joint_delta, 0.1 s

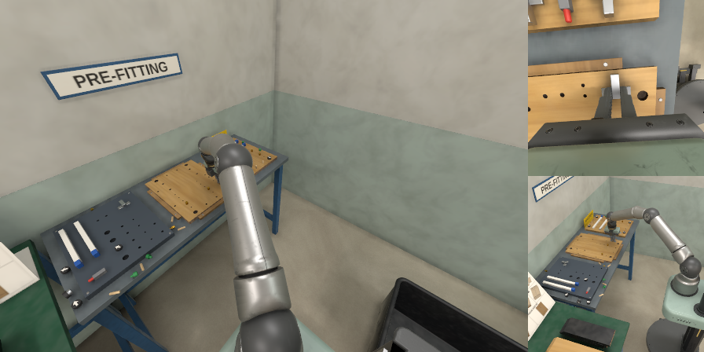R joints 37 59 16 59 -25 61 -108, 631 -367 19, 0 -15 -99, -100 -1 0, 13. Torso joints 471. Base. Camera -14 84 673, 49 -60 -63, -78 -63 0

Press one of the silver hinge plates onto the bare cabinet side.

R501499500502500500499488
